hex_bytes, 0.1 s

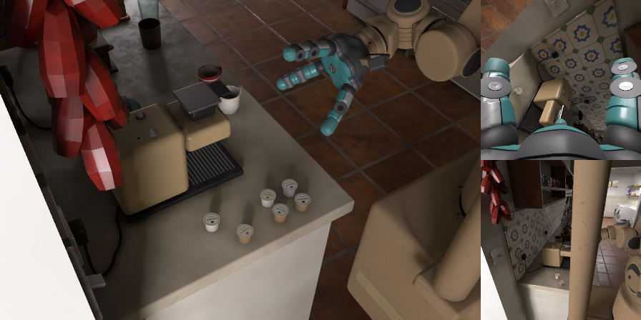R 110 518 672, -83 31 -45, -55 -46 70, 133, tips 0 -80 120, 70 40 120, -70 40 120. Camera 1799, 1 72 70, 100 -1 0

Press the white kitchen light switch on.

85C7C59078467C7728000800800800800800800800800800
